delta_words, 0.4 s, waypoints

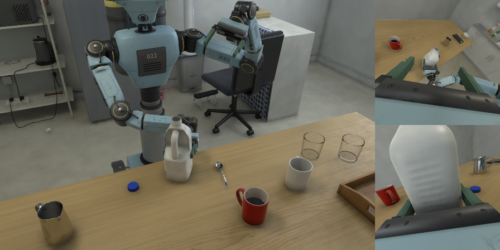R -45 696 884, -20 -7 -98, -98 1 20, 91. L 116 360 1083, -51 48 -71, -85 -22 47, 110. Camera 784, -1 54 84, 100 2 0

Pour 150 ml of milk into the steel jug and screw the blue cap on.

R left 1 up 2 near 2 tipaway 2 tipright 1 open 14 L away 1
